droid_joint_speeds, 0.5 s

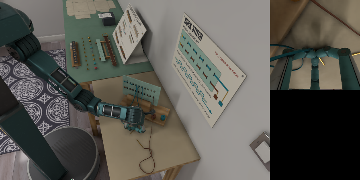R joints 78 42 65 42 -110 93, 254 -476 -1, 0 0 -100, -92 -40 0, 0, tips 0 -6 138, 10 6 137, -6 4 138. Torso joints 579. Base. Camera -194 -753 889, 56 37 -74, 59 -81 4

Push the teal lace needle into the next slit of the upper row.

[0.00, 0.00, 0.10, 0.03, -0.07, 0.07, 0.96, 0.000, 0.008, -0.008, -0.011, -0.006, -0.012, 0.010, -0.005, -0.009, 0.000, 0.000, 0.000, 0.000]
